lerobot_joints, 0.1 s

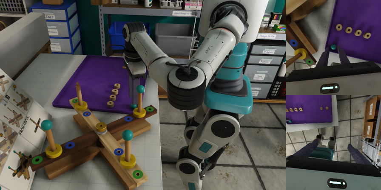R joints 140 38 -92 115 -42 98 -100, 278 -128 347, 0 0 -100, 0 -100 0, 128. L joints 42 73 -45 130 -100 97 85, 332 314 56, 0 0 -100, 56 -83 0, 37. Torso joints 385. Base. Camera 102 991 568, 22 -79 -57, -95 -29 3
{"right_j1.pos": 140.4, "right_j2.pos": 38.0, "right_j3.pos": -92.2, "right_j4.pos": 115.1, "right_j5.pos": -41.5, "right_j6.pos": 98.4, "right_j7.pos": -99.8, "right_grip.pos": 100, "left_j1.pos": 42.0, "left_j2.pos": 73.4, "left_j3.pos": -44.7, "left_j4.pos": 130.2, "left_j5.pos": -100.3, "left_j6.pos": 96.7, "left_j7.pos": 85.4, "left_grip.pos": 29, "t1.pos": 384.8, "forward.pos": 0.0, "left.pos": 0.0, "turn_left.pos": 0.0}

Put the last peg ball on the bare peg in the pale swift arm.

{"right_j1.pos": 140.4, "right_j2.pos": 38.0, "right_j3.pos": -92.2, "right_j4.pos": 115.1, "right_j5.pos": -41.5, "right_j6.pos": 98.5, "right_j7.pos": -99.8, "right_grip.pos": 100, "left_j1.pos": 41.3, "left_j2.pos": 73.4, "left_j3.pos": -45.0, "left_j4.pos": 130.1, "left_j5.pos": -101.0, "left_j6.pos": 95.9, "left_j7.pos": 85.2, "left_grip.pos": 29, "t1.pos": 384.8, "forward.pos": -0.1, "left.pos": 0.0, "turn_left.pos": 0.0}
